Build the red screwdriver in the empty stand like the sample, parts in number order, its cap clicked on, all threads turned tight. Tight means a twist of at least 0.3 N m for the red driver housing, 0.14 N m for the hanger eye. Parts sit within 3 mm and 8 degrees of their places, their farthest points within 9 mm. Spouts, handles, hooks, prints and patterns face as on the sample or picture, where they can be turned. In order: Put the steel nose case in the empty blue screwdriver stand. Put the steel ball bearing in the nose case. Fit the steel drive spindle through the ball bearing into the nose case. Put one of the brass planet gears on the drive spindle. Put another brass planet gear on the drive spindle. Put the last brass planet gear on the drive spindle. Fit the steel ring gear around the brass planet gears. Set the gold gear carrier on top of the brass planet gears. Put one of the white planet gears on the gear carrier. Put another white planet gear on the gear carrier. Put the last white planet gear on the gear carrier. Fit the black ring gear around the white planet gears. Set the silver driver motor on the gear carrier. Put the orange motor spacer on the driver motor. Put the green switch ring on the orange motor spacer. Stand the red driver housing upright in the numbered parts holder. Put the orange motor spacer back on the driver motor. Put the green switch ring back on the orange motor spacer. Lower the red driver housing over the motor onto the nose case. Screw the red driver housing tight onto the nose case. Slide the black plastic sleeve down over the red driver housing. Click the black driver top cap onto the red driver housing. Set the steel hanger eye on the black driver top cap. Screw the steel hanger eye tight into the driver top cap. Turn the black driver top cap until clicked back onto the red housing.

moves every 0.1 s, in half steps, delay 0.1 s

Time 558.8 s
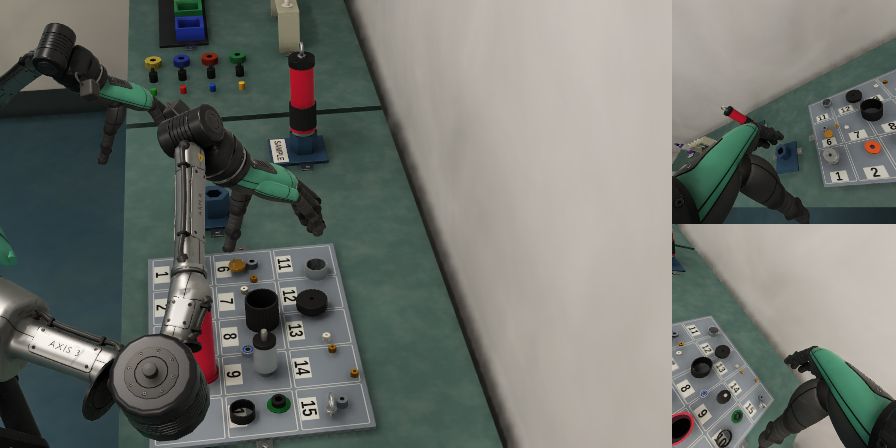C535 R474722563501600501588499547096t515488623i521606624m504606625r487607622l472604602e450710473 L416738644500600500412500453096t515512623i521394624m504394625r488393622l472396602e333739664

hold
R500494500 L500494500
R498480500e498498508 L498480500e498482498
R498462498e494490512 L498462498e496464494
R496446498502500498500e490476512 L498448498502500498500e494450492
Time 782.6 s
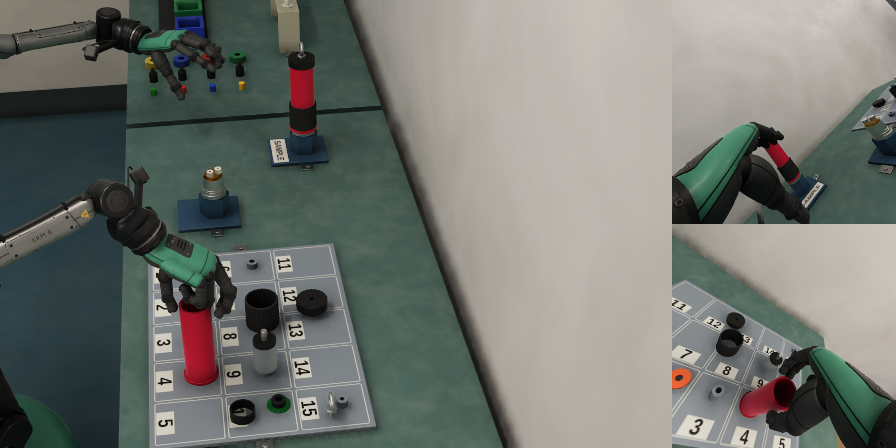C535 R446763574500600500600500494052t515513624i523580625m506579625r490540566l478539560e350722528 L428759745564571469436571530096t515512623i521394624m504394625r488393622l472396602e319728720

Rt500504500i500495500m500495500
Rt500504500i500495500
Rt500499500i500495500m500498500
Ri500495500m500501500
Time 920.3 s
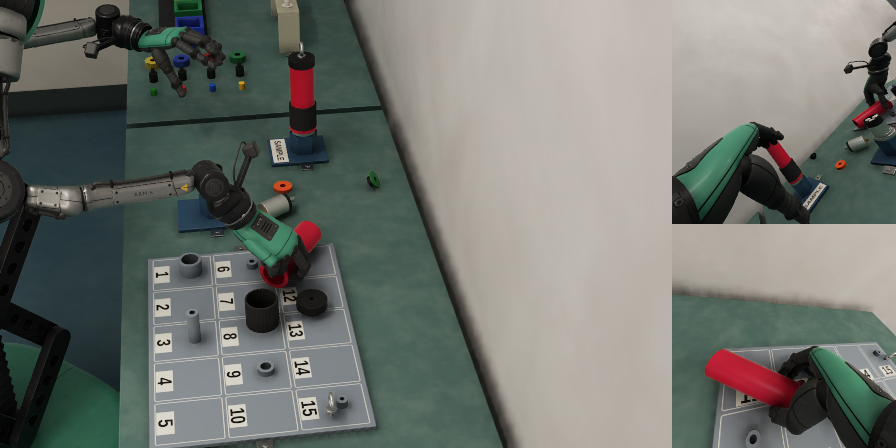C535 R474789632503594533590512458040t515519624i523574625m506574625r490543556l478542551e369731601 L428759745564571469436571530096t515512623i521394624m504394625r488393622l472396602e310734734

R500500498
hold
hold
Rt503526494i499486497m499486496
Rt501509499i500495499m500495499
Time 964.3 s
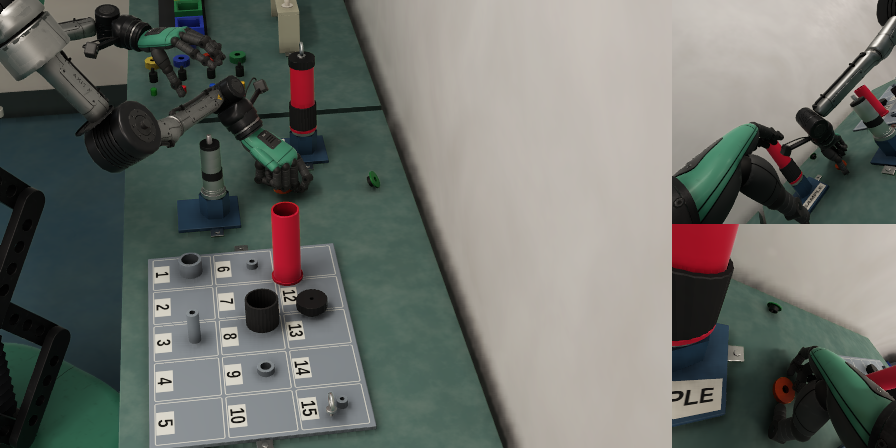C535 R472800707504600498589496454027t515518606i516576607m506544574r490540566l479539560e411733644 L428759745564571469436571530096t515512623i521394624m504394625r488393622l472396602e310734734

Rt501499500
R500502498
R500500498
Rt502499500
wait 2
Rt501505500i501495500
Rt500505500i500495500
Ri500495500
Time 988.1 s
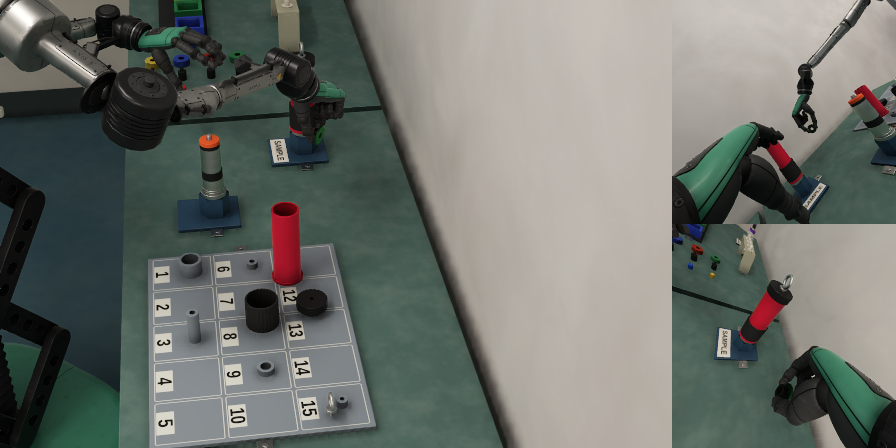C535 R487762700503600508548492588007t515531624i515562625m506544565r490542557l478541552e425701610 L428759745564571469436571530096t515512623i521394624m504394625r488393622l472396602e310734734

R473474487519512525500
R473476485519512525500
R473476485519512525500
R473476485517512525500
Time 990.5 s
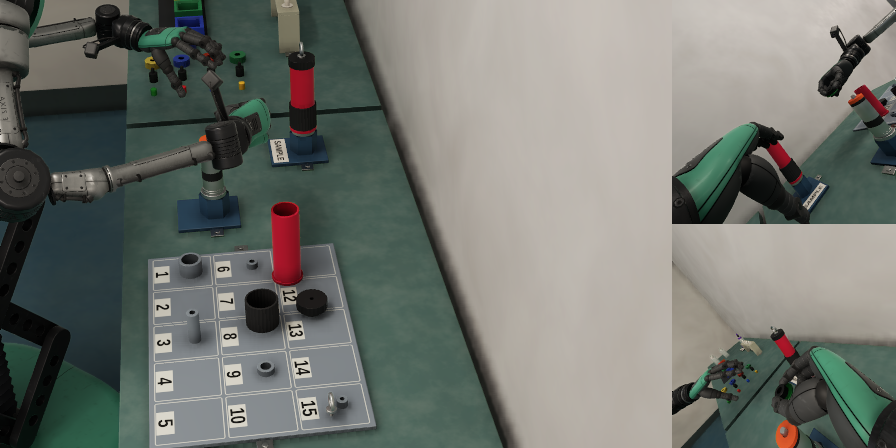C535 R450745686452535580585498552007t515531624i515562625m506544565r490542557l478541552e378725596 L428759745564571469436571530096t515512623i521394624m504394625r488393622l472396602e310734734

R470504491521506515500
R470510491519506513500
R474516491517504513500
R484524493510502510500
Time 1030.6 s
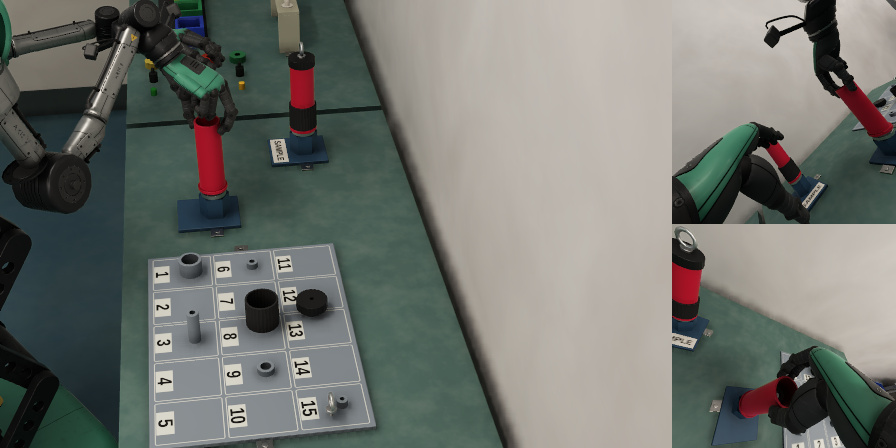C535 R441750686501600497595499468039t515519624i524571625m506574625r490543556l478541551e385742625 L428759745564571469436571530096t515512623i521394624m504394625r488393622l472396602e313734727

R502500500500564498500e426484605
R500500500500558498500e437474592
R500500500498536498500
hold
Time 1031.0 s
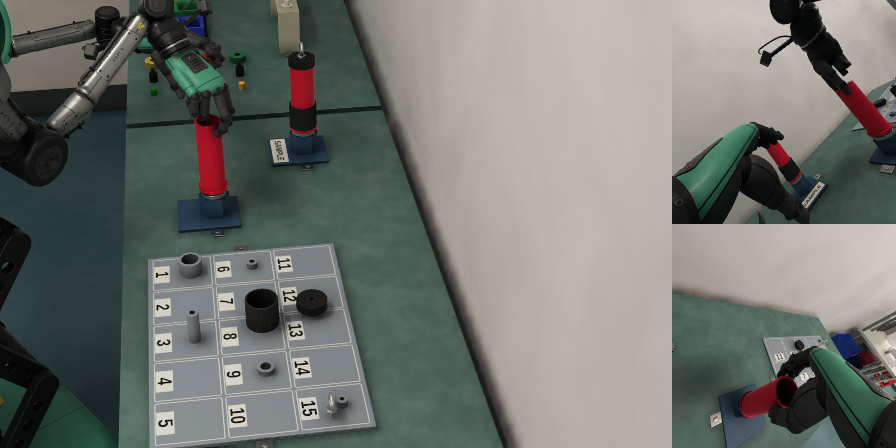C535 R441750686499600498574499433039t515519624i524571625m506574625r490543556l478541551e372739643 L428759745564571469436571530096t515512623i521394624m504394625r488393622l472396602e313734727

hold
R500500500500500500500
hold
Rt501515497i499494498m500491497
R500500500504500500500t500505499i500498499m500497499
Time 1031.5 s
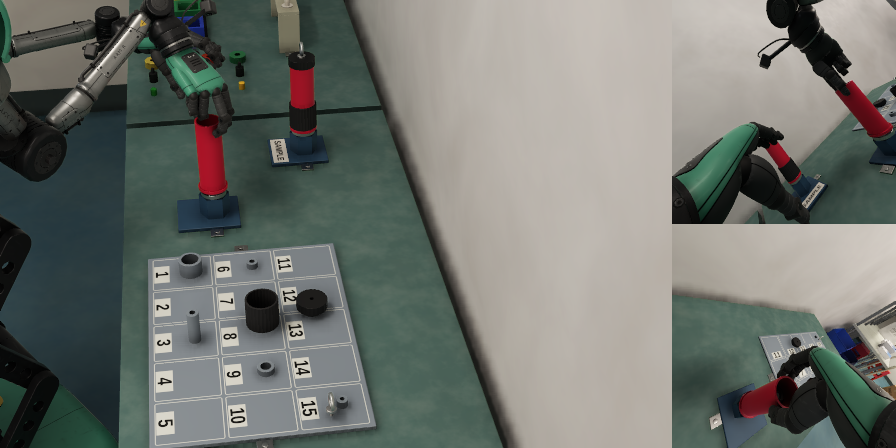C535 R441750686499600497573499432039t515519624i524571625m506574625r490543556l478541551e371738646 L428759745564571469436571530096t515512623i521394624m504394625r488393622l472396602e313734727

R500498498506500498500t500499500i500501500m500501500
R500498498504494498500t500499500m500501500e502508488
R498498500502488500500t500498500i500502500m500501500e509510480
R498500500500476500500t500498500i500502500m500502500e517512467
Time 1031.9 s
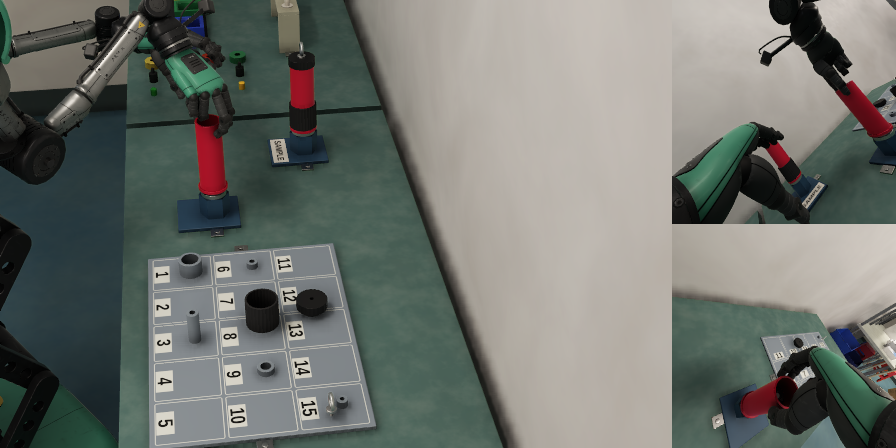C535 R442750686500600500575500433043t515517624i524573625m505576625r490543556l478541551e371738645 L428759745564571469436571530096t515512623i521394624m504394625r488393622l472396602e313734727

R498500502500464500500t500495500i500507500m500505500r500499501l500499501e522516451
R498500500500448500500t500496500m501506500r500500503l501497503e533518431
R498500500500432502500t500498500m501503500r500499504l501498505
R498500498500414502500r500497504e517516415
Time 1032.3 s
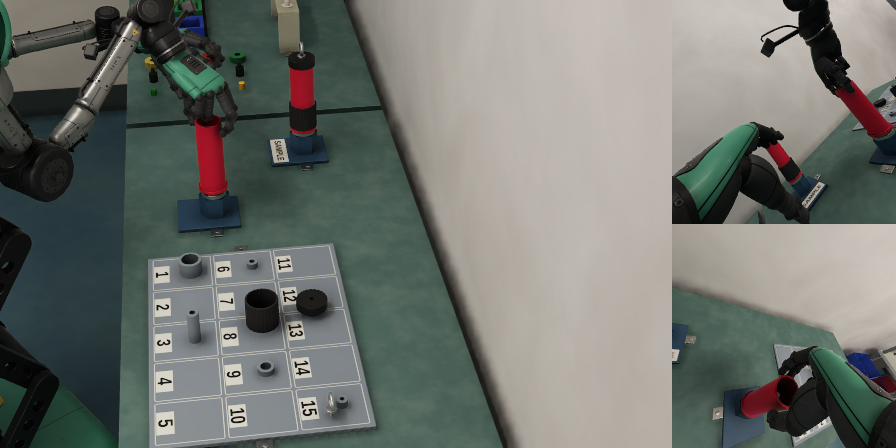C535 R441750686500600500591500458053t515513624i524580625m506581625r490543558l479539553e376742635 L428759745564571469436571530096t515512623i521394624m504394625r488393622l472396602e313734727

R498500500502402500500m500499500r500498505e538508393
R496498498502396500500r500500504l500500502e554496380
R496500498500394502500r500501503e552486386
R496498498500392502500r500500502l500500502e546476400
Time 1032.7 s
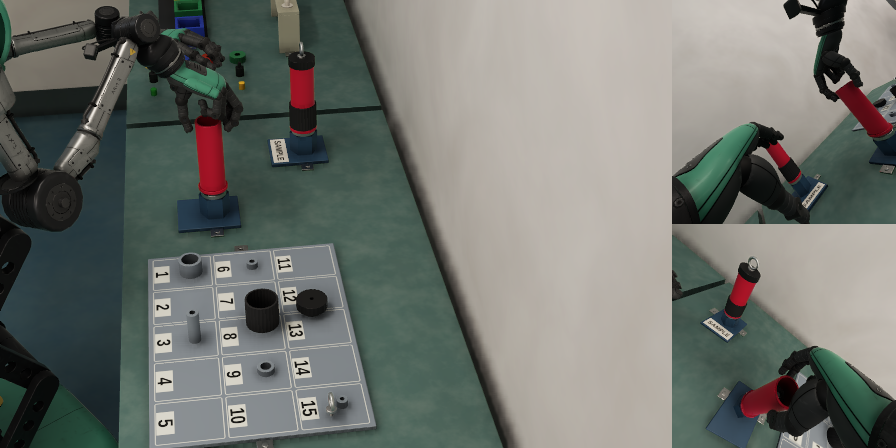C535 R441750686500600499597500525053t515513624i524580625m506581625r490541564l479539557e383743615 L428759745564571469436571530096t515512623i521394624m504394625r488393622l472396602e313734727

R498498498502392502500
R498498496502394502500r500499501l500500502
R500500496502394502500r500500501
R502498496502394502500
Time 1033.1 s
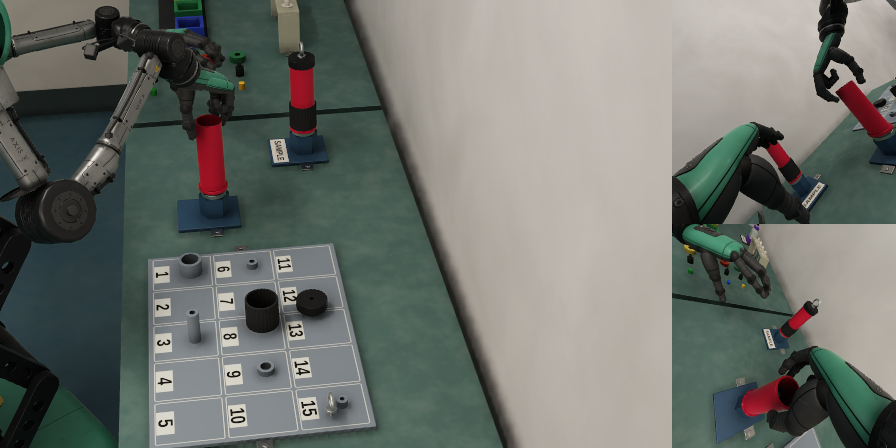C535 R440750685500600499553501585053t515513624i524580625m506581625r490540565l478539559e392738597 L428759745564571469436571530096t515512623i521394624m504394625r488393622l472396602e313734727

R504498498502394502500e556464496
R504498498502394504500
R502498498502396504500
R504498496502404502500
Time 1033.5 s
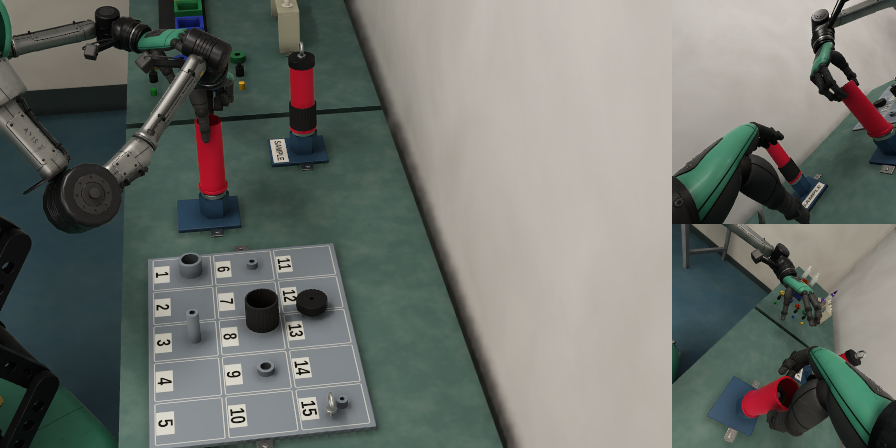C535 R440750685500600499481501598053t515513624i524580625m506581625r490540566l478539559e404730595 L428759745564571469436571530096t515512623i521394624m504394625r488393622l472396602e313734727

R504498498502418502500
R504498498500442502500
R502498500500464500500
R500500500500482500500
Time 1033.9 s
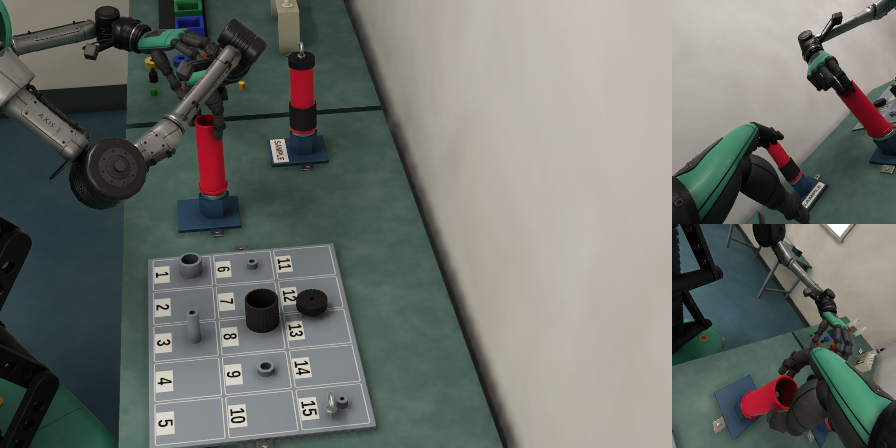C535 R440750685500600500435500576053t515513624i524580625m506581625r490540566l478539559e412724603 L428759745564571469436571530096t515512623i521394624m504394625r488393622l472396602e313734727

hold
hold
hold
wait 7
R500500500500506500500t500505500i500495500m500495500
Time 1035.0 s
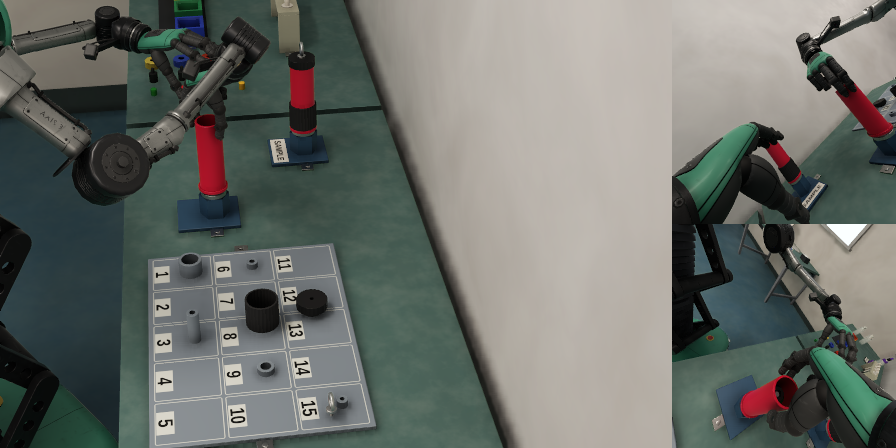C535 R440750685500600500431500572053t515513624i524580625m506581625r490540566l478539559e413724605 L428759745564571469436571530096t515512623i521394624m504394625r488393622l472396602e313734727

R500500500500514500500
R500500500500522500500t500505500i500495500m500495500
R498498500500528500500t501500500i500499500m500499500
R498498500500540500500t501511499i499495499m500496499r500500499l501500499e477518479
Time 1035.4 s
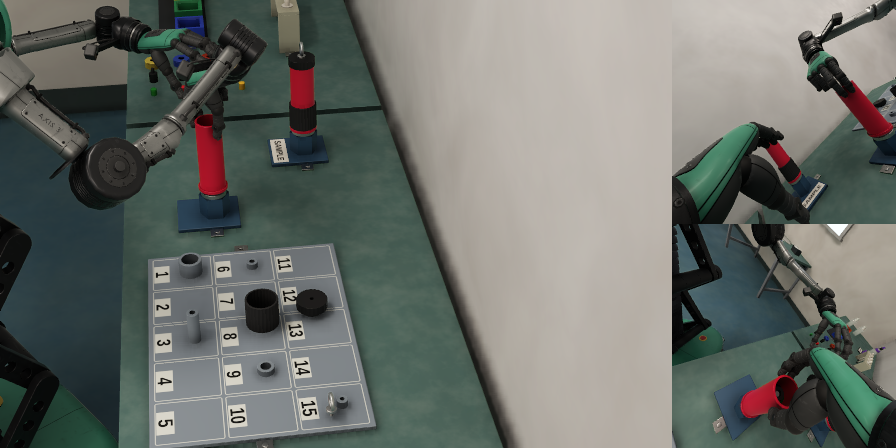C535 R440750685500600500440500580044t514516624i524575625m506576625r490540566l478539559e412724603 L428759745564571469436571530096t515512623i521394624m504394625r488393622l472396602e313734727

R498500500500554500500t503528494i499488498m500488497r500500497l501500498
R498500502500576498500t504541485i498481495m499481493l501500497
R496500504500594498500t505537487i498483496m499482494r500500497
R496500504500602498500t504534489i498482496r500500497l501500497e447532472
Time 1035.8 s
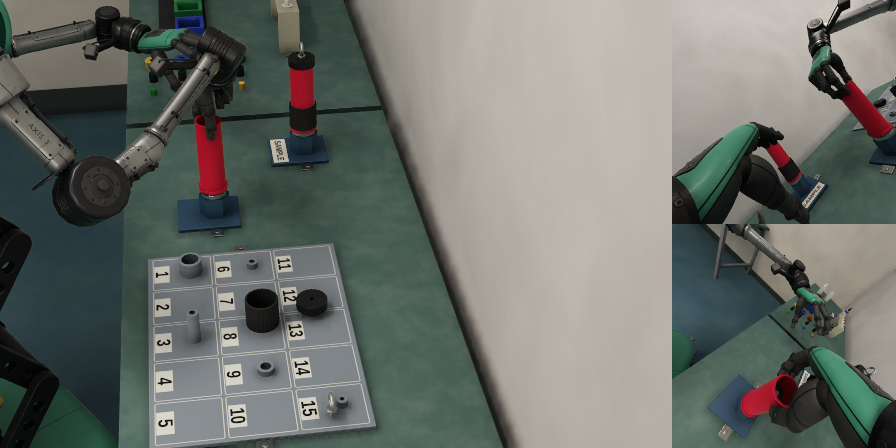C535 R440750685500600500479500598039t514520624i524573625m506575625r490540563l479539557e407728597 L428759745564571469436571530096t515512623i521394624m504394625r488393622l472396602e313734727

R498500506500604500500t504529492i498485497m500485496r500500497
R500500506500606500500t503523494i499488498m501488497r500500497l500500498
R500500506500606498500t503517496i499492498m501491498r500500497l500500498
R500500506498606498500t502513498i499494499m501493499l500501498e454536552
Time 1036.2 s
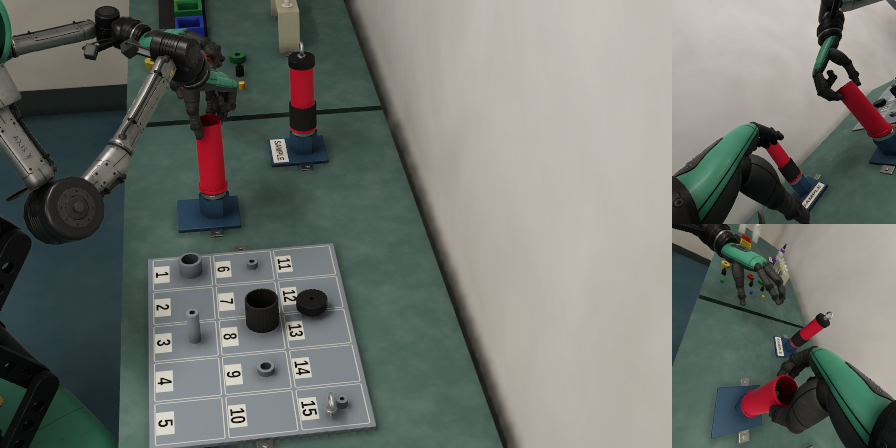C535 R440750685499600500550500586039t514519624i524572625m506574625r491540560l479539554e397735594 L428759745564571469436571530096t515512623i521394624m504394625r488393622l472396602e313734727

R500500504498606498500t502510498i499496499m500495499r500501498l500501498
R502500504498606498500t503509499i499497500m500496499
R502500504498606498500m500495499r499501499l500501499
R502500504498608498500t503514498i499494499m500493498r499501499
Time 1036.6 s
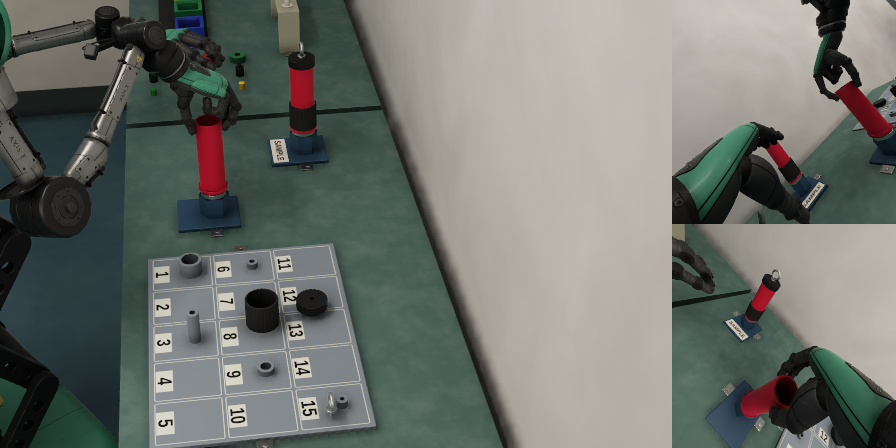C535 R441750686500600500596500530041t514518624i524573625m506575625r491541557l479540552e388741606 L428759745564571469436571530096t515512623i521394624m504394625r488393622l472396602e313734727

R502500502498606500500t503516497i499493498m500492498l500501499
R502498502500596500500r500501499e474496603
R502498502498582498500i499494499r500501499e444494612
R500498502498560498500t504518497i499493499m500492498r500501499e440490596
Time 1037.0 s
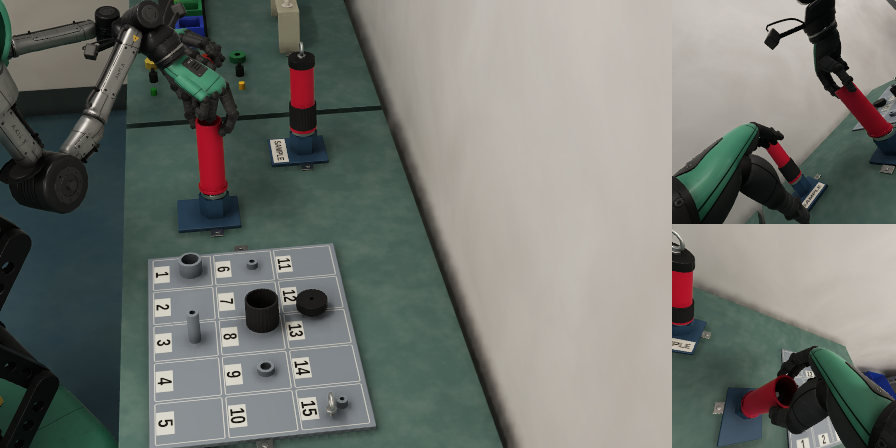C535 R442751686500600501592501461040t514518624i524572625m506574625r490542556l478541551e383742625 L428759745564571469436571530096t515512623i521394624m504394625r488393622l472396602e313734727

R498498502498538500500m500491498e456488566
R498498502498518500500i499492499
Rr500501500
Rt502515497m500492498
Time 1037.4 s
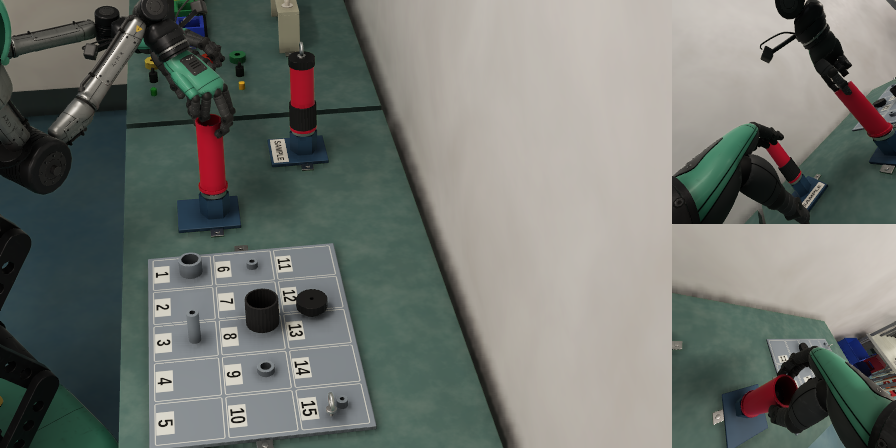C535 R441751686500600500580500440040t515519624i524573625m506575625r490543556l478541551e374740639 L428759745564571469436571530096t515512623i521394624m504394625r488393622l472396602e313734727

Rt502514498i499493499
R500498500500498500500t501510499i499495499m500495499
R500498498500494500500t500503500i500498500m500498500
R498498496500488500500t500500499i500501500m500501500e507506482
R498498496500476500500t500499500m500501500e517508465
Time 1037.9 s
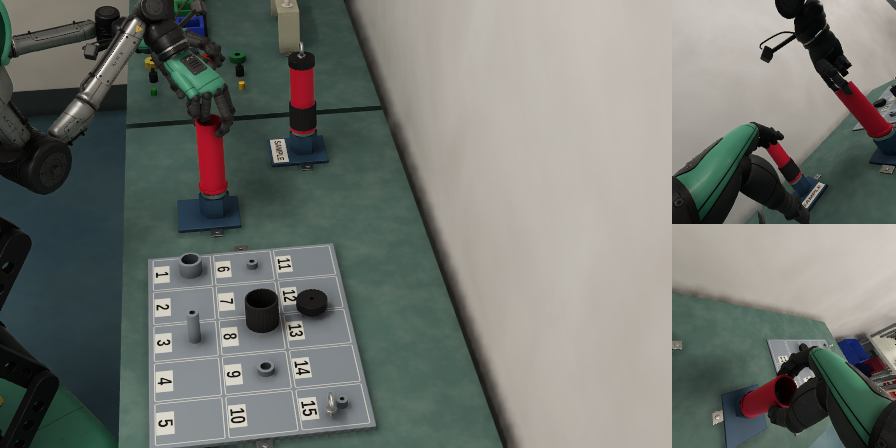C535 R441750686500600500581500442041t515518625i524573626m506575626r490543556l478541551e374740639 L428759745564571469436571530096t515512623i521394624m504394625r488393622l472396602e313734727

R500498498500464500500t500499500i500502500m500502500e528510449
R500498500500448502500t500498500i500502500m500502500e530510435
R498500500500432502500t500495500i500507500m500505500r500499501l500499501
R500500500500416502500t500496500i500505500m500504500r500500503l501497503e527506411
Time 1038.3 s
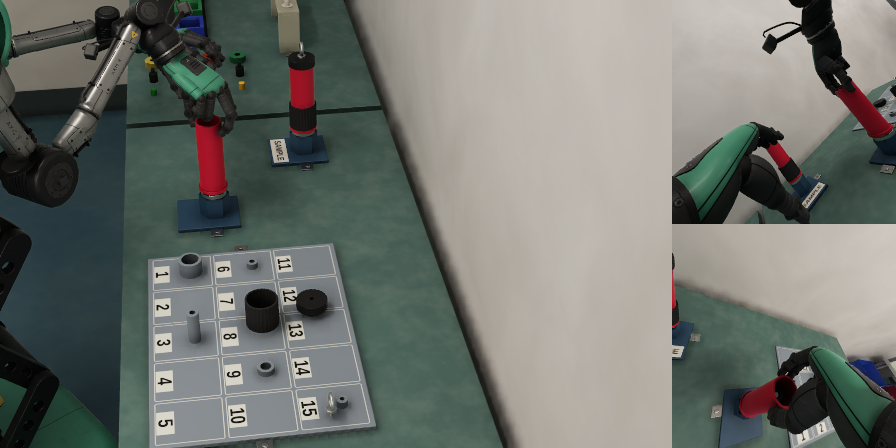C535 R441750686500600500593500463045t515516625i524575626m506577626r490543556l478541551e379742630 L428759745564571469436571530096t515512623i521394624m504394625r488393622l472396602e313734727

R498500498500406500500t500498500r500499504l500498505e538500397
R498500498502400500500
R498500498502400502500r500497504l500500502
R500498500502400502500r500498504l500501503
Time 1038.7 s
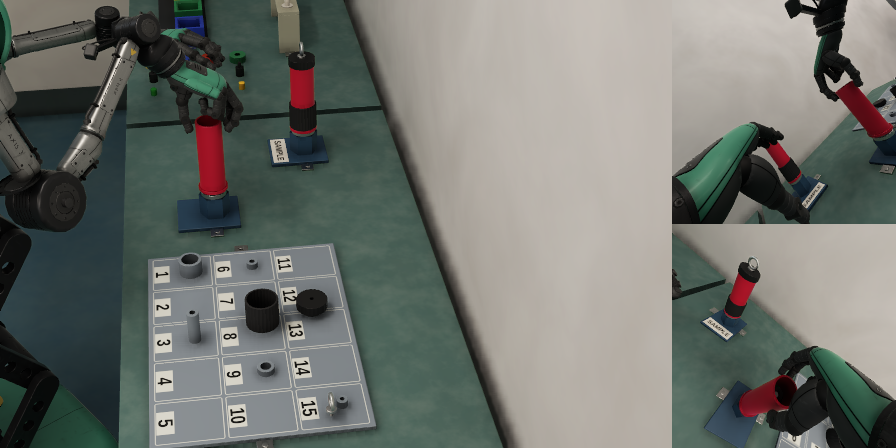C535 R441750685500600499597500526053t515513624i524580626m506581626r490542560l478539555e385743611 L428759745564571469436571530096t515512623i521394624m504394625r488393622l472396602e313734727

R500498500500398502500
R500500498502398502500r500500502l501500502
R502500498502400502500r500500502l501500501
R502500498502400502500l501500501
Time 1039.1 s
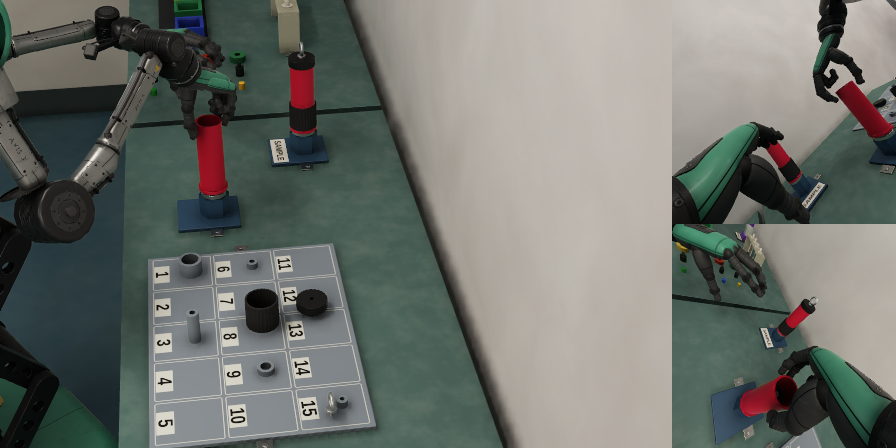C535 R441750685500600499556501583053t515513624i524580626m506581626r490540564l478540558e393738598 L428759745564571469436571530096t515512623i521394624m504394625r488393622l472396602e313734727

R502498498502400502500l500500501
R502498498502400502500r500500501e555466518
R502498498500400502500
R502498500500408502500
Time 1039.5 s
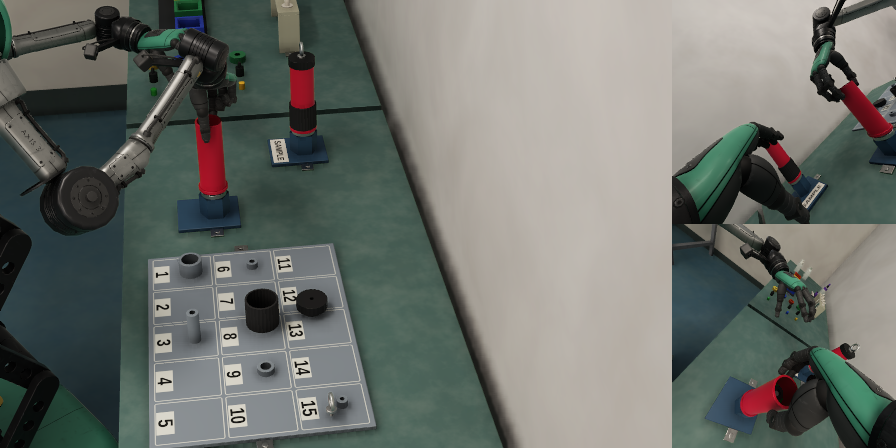C535 R441750685501600499489501599053t515512624i524580626m506581626r490540566l479539559e404731596 L428759745564571469436571530096t515512623i521394624m504394625r488393622l472396602e313734727

R502500500500420502500
R502500500502442502500
R502498498500464502500
R500498498500482500500
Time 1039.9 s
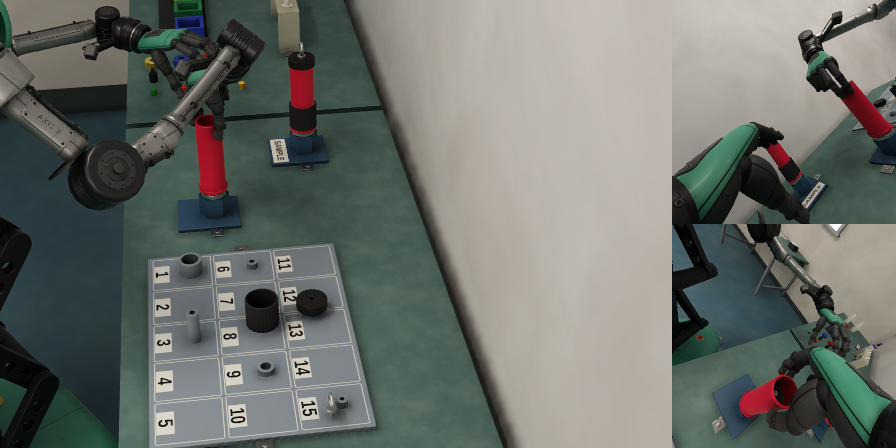C535 R441750685500600500437500578053t515512624i524580626m506581626r490540566l479539559e412725604 L428759745564571469436571530096t515512623i521394624m504394625r488393622l472396602e313734727

hold
hold
hold
R500500500500508500500t500505500i500495500m500494500
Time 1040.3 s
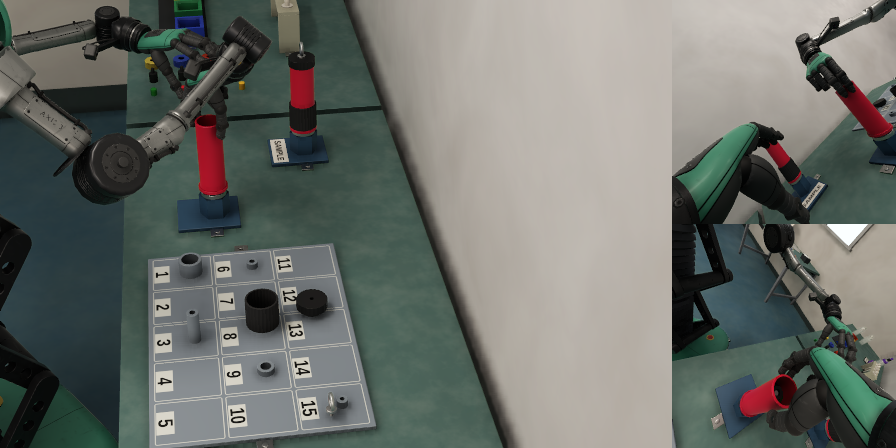C535 R441750685500600500431500572053t515512624i524580626m506581626r490540566l479539559e413724605 L428759745564571469436571530096t515512623i521394624m504394625r488393622l472396602e313734727

R500500500500514500500
R500500500500520500500t500505500i500494500m500494500
R500500500500528500500t500504500i500496500m500496500
R498500500500540500500t500500499i500499500m500499500
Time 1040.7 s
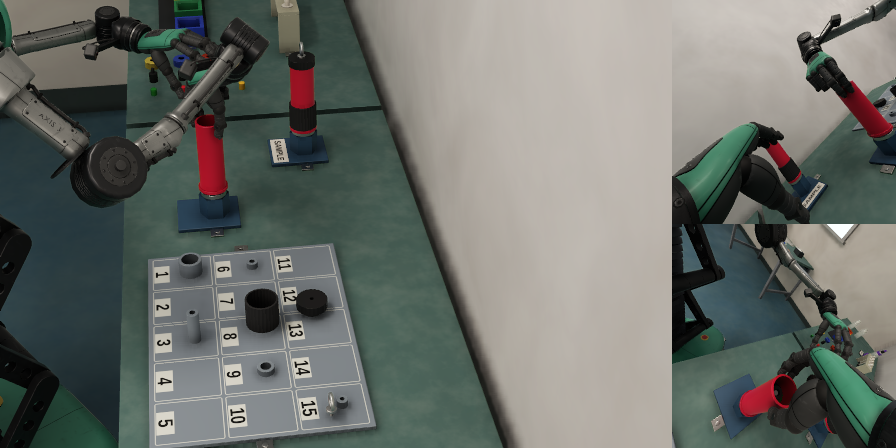C535 R441750685500600500437500578044t515517624i524575626m506576626r490540566l479539559e412725604 L428759745564571469436571530096t515512623i521394624m504394625r488393622l472396602e313734727

R500500500500554500500t502515497i499493498m500493497r500500498l500500499e471520471
R498500500500576500500t503529493i498486497m500486495r500500497l500500497
R498500500500594498500t504532491i498484496m499485495r500500497l501500497
R498498502500604498500t503529493i498486497m499487496r500500497e445532470
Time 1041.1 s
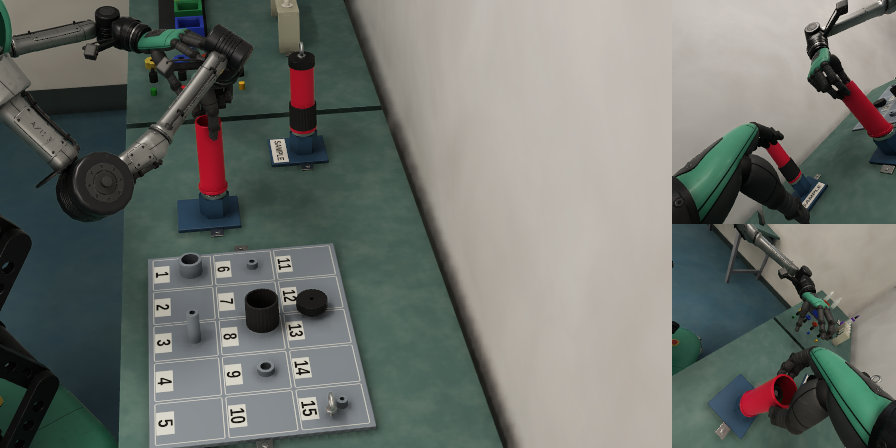C535 R441750685500600500471500596040t515518624i524573625m506573625r490540564l478539558e407729598 L428759745564571469436571530096t515512623i521394624m504394625r488393622l472396602e313734727

R498498502500604498500t503526493r500500497l501501498
R500498502500606500500t503523495i498488498m500489497r500500497l500500498
R500498504500606498500t503518496i499490498m500491497r500500497l500500498e451536530
R500498504500606498500t503515497i499492498m500492498r500500497l500500498
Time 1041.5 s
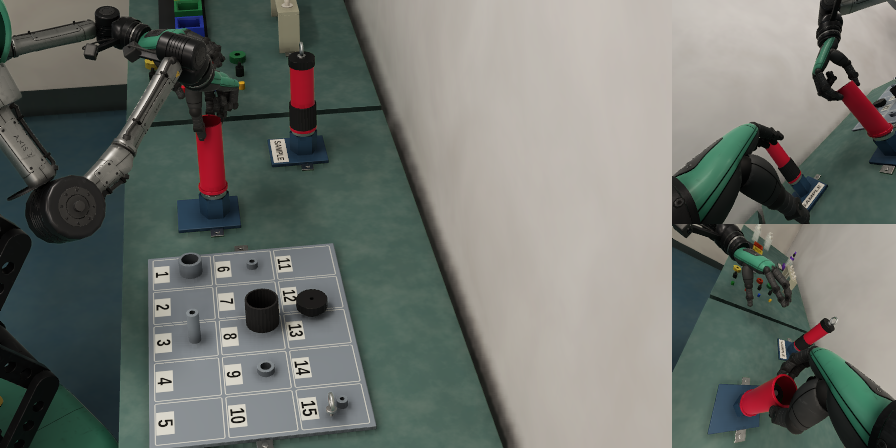C535 R441750685499600500542500591039t514519624i524573625m506573625r490540561l479540555e396735594 L428759745564571469436571530096t515512623i521394624m504394625r488393622l472396602e313734727

R500498502500606498500t502512498i499494499m501494499l500501498
R500498502498606498500t502510499i499495499m501495499r500501498l500501498
R500498502498606500500t502511499
R500498502498606500500t503512498i499494499r499501499l500501499
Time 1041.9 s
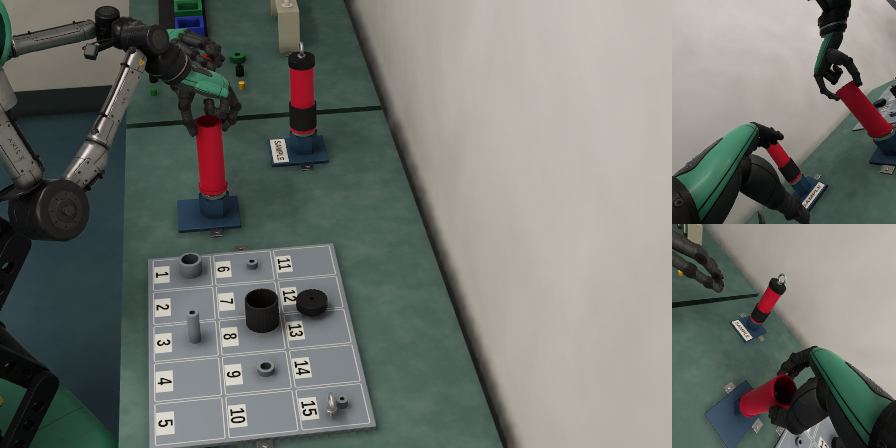C535 R441751685500600501593500538041t514518624i524573625m506574625r491540558l479541552e387741606 L428759745564571469436571530096t515512623i521394624m504394625r488393622l472396602e313734727

R500498502498604498500t503513498r499501499l500501499
R500498504498596498500t503514498m499494498e476494603
R500496504498582498500i499493499r500502499e448492612
R498498504498558500500t503515498e442490596
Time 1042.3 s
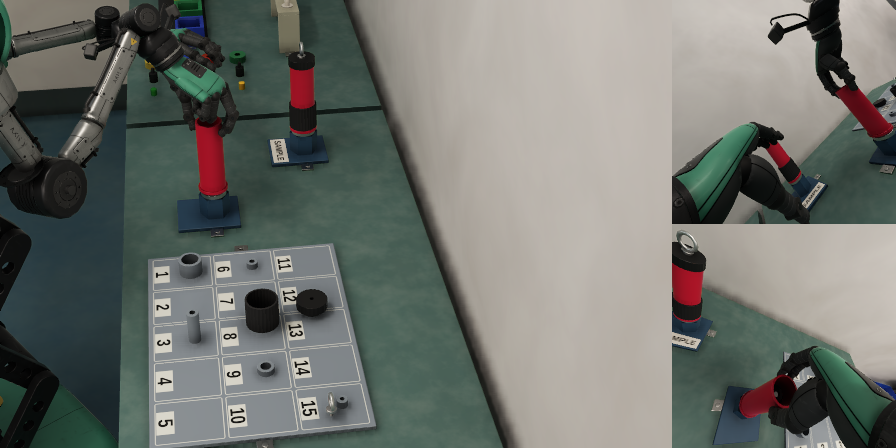C535 R441751685500600501595500467040t514518624i524573625m506573625r490541556l478542551e382742625 L428759745564571469436571530096t515512623i521394624m504394625r488393622l472396602e313734727

R498498502498536500500e458488566
R498498502498518500500t503514498
Rt503513498
Rt503512498i499493499
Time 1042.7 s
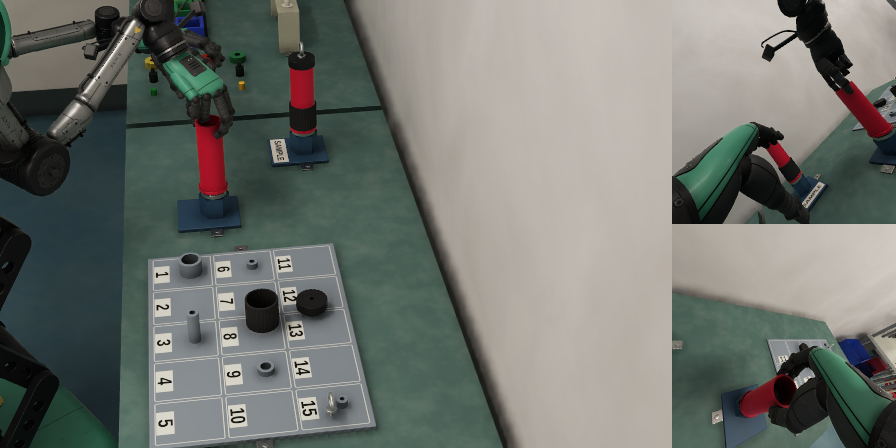C535 R441751685500600501580500441040t515518624i524573626m506574625r490543556l478542551e374741639 L428759745564571469436571530096t515512623i521394624m504394625r488393622l472396602e313734727

Rt502511498i499494499
Rm501495499
hold
R500498500500496500500t501505499i499497499m500497499
R500498500500492500500t500500501i500499500m499500500
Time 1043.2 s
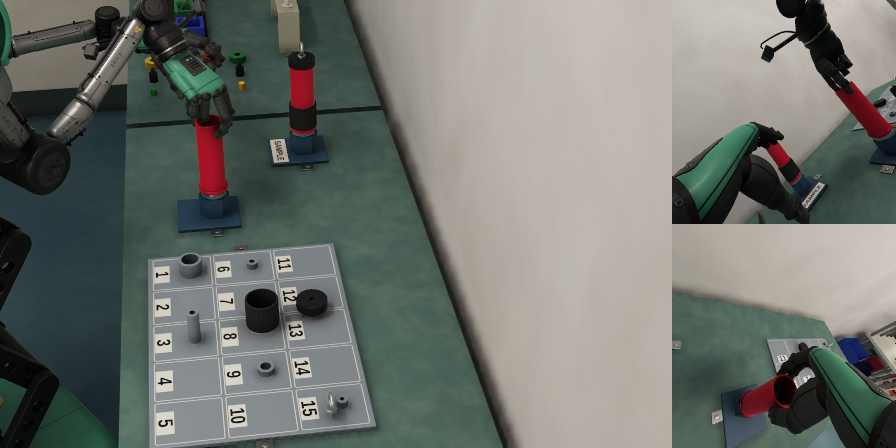C535 R441751685500600500580500441041t515518624i524574626m506574626r490543556l478542551e374740639 L428759745564571469436571530096t515512623i521394624m504394625r488393622l472396602e313734727

R500498500500482500500t500499500i500501500m499501500e513506475
R500498500500470500500t500499500i500502500m500502500e524508459
R500500498500456500500t500498500i500503500m500502500e534510439
R498500500500440502500t500497500i500503500m500502500
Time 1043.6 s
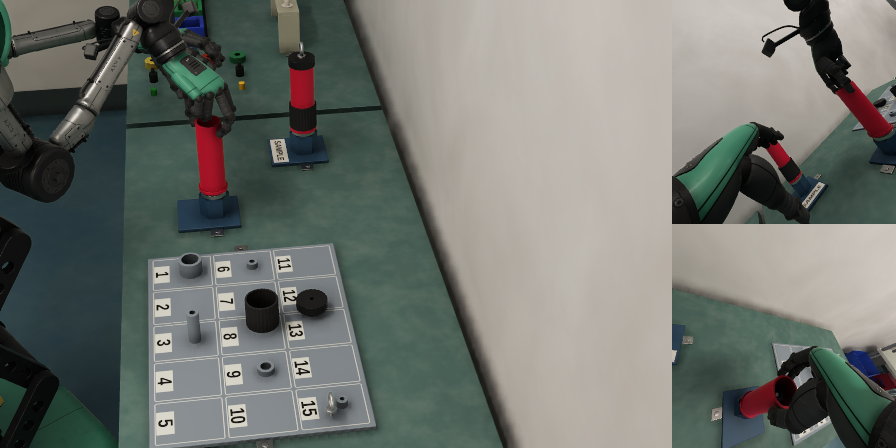C535 R441750685500600500589500454045t515516625i524575626m505576626r490543556l478542551e376742634 L428759745564571469436571530096t515512623i521394624m504394625r488393622l472396602e313734727

R498500500500424502500t500496500i500506500m500505500r500500503l501498502e521510423
R498500500500410500500t500498500i500504500m501504500r500499504l501497503e536502403
R500500498500402500500r500498507l500498505
R498500498500400502500e534488405
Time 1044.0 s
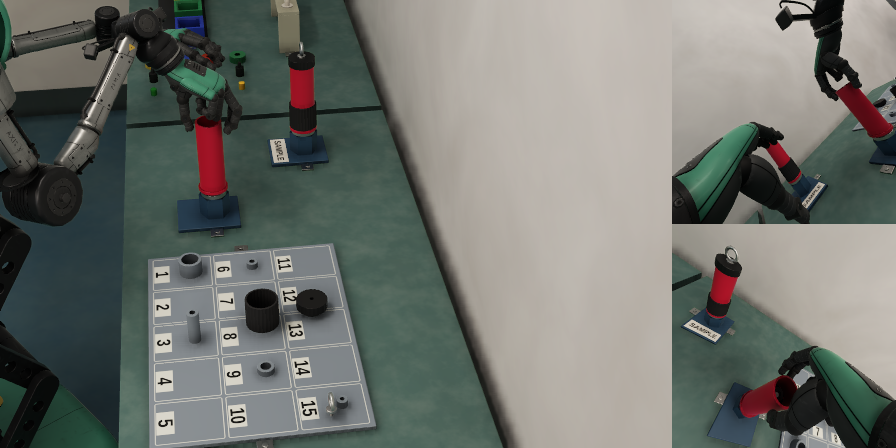C535 R441750686500600499600500508053t515513625i524581626m506581626r490542559l479539554e382743618 L428759745564570469436571530096t515512623i521394624m504394625r488393622l472396602e313734727

R500500498502400502500r500500503
R500500500502400502500r500500502l501500502
R500500500502398502500r500500502
R500498498502398502500l501500502
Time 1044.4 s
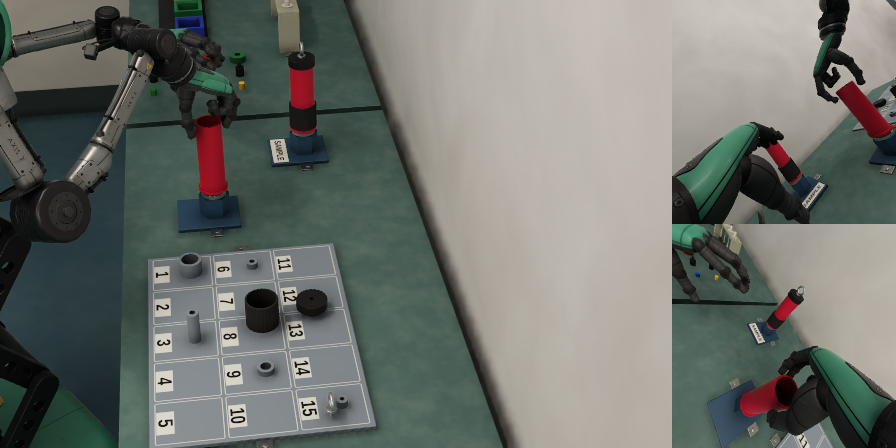C535 R441751685500600499570501571053t515513625i524581626m506581626r490541564l479539557e389740601 L428759745564571469436571530096t515512623i521394624m504394625r488393622l472396602e313734727

R502498498502400502500r500499501l500500502
R502498498502400502500r500499501e552468492
R502500498502400502500
R502498498502400502500
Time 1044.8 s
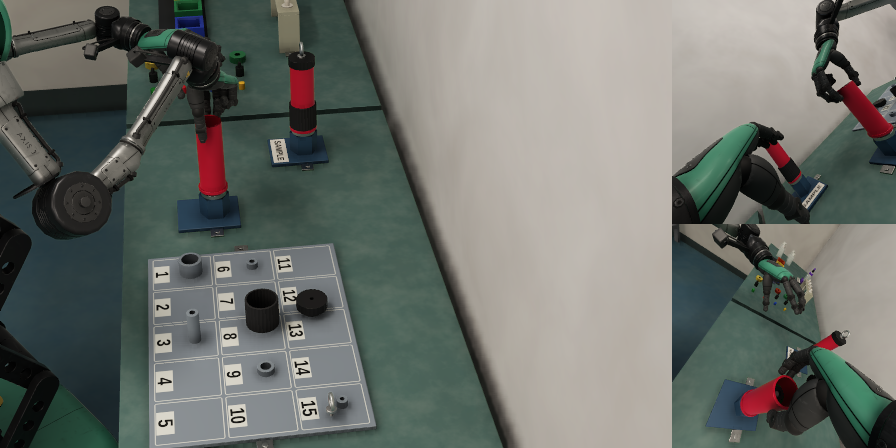C535 R440751685500600499506501600053t515513625i524581626m506581626r490540566l479539559e399733595 L428759745564571469436571530096t515512623i521394624m504394625r488393622l472396602e313734727

R504498498502404502500
R504498498500412502500
R502500500500430502500
R500498500500452502500
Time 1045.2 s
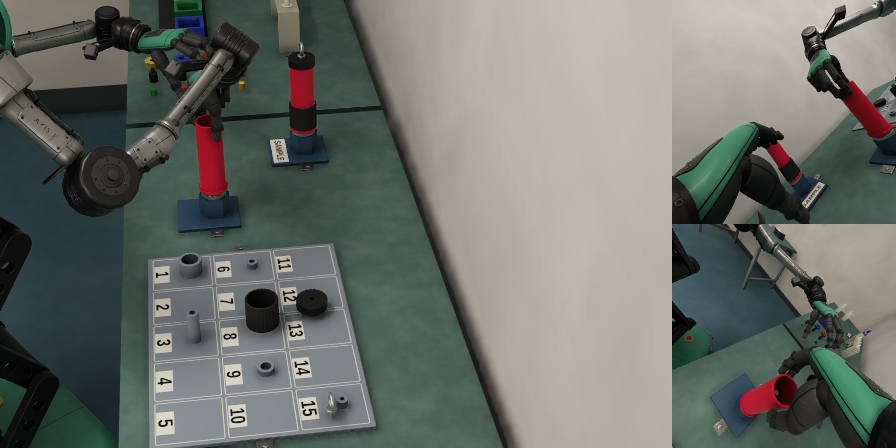C535 R441750685501600500444501583053t515513625i524581626m506581626r490540566l479539559e410726601 L428759745564571469436571530096t515512623i521394624m504394625r488393622l472396602e313734727

R500498500500474502500
R500498500500490500500
hold
hold
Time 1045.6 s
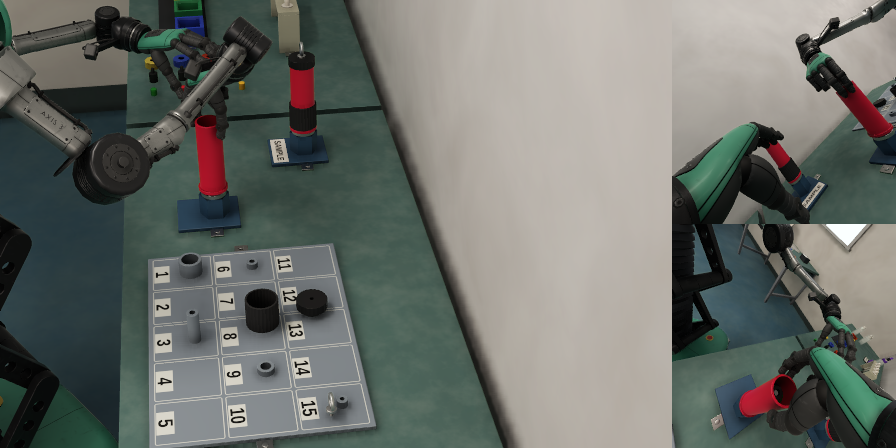C535 R441750685500600500431500572053t515513625i524581626m506581626r490540566l479539559e413724605 L428759745564571469436571530096t515512623i521394624m504394625r488393622l472396602e313734727

R500500500500506500500t500505500i500495500m500494500
R500500500500512500500
R500500500500520500500t500505500i500495500m500494500e486512491
R500500500500528500500t500501500i500496500
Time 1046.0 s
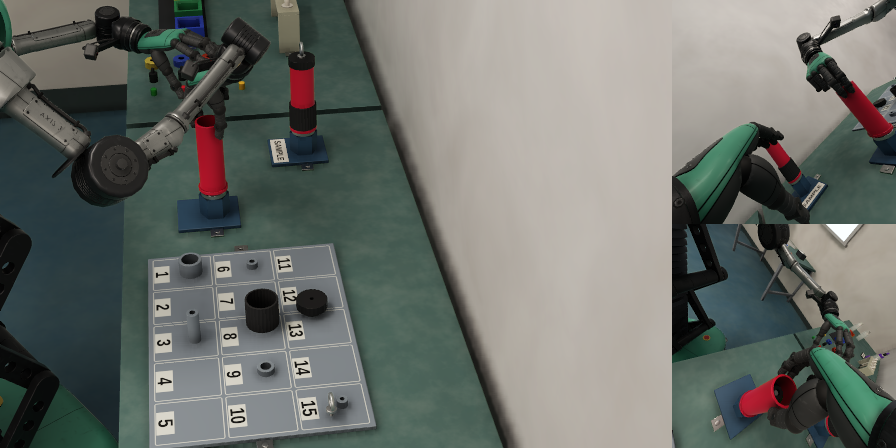C535 R441750685500600500435500576045t515516625i524576626m506576626r490540566l479539559e413724605 L428759745564571469436571530096t515512623i521394624m504394625r488393622l472396602e313734727

R498500500500542500500t501514498i499493499m500493498r500501499l500500499
R498500500500556498500t503529492i498487497m499487495r500500497l501500497
R498500500500576498500t504535489i498485496m499485494
R498498500500594500500t504528492i499488497m500488496r500500497l501501497
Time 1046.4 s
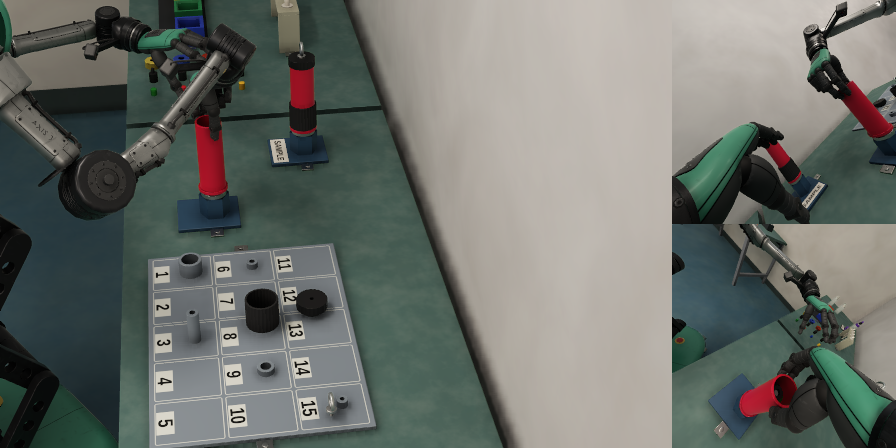C535 R441751685500600500463500593039t514519624i524573625m506573625r490540564l479539558e408728600 L428759745564571469436571530096t515512623i521394624m504394625r488393622l472396602e313734727

R498498502500602500500t503523494i499489498m500490497r500500497e445532472
R498498504500604498500t503518496i499492499m500492498r500500497l500500498
R498498504500606498500t503514497i499494499m500494498r500500497l500500498
R498498504500606498500t502510498i499496499m500495499l500500498e449536528
